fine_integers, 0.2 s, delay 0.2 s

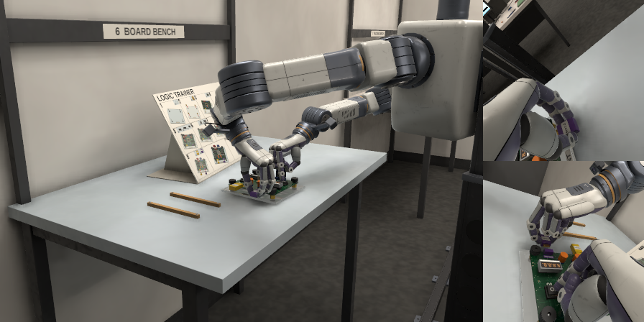R 371 247 42, -17 34 -93, 27 92 29, 0, tips 21 44 80, 17 47 124, 6 44 74, -10 40 66, -23 39 60. L 342 371 37, -3 0 -100, 97 26 -3, 16, tips 16 -30 125, 24 -61 125, 5 -61 125, -10 -43 56, -22 -42 51. Base. Camera -503 1125 433, 74 -62 -27, -64 -77 0
37097,24750,4220,-3583,-28667,-4713,0,2080,4383,8030,1735,4679,12419,592,4364,7436,-1020,4029,6569,-2262,3870,5993,34156,37070,3704,-18980,-24710,287,1606,1576,-2971,12455,2352,-6058,12548,529,-6095,12474,-1016,-4280,5614,-2182,-4199,5126,0,0,0

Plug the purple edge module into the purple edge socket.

37110,24578,2533,-3661,-28679,-4346,0,2071,4387,8080,1701,4887,12465,600,4377,7450,-920,4029,6668,-2263,3845,6013,34588,36801,3497,-19149,-24675,626,112,1911,-5887,11350,2105,-4495,11963,507,-4740,11818,-1051,-4231,5592,-2138,-4181,5135,-5,8,1
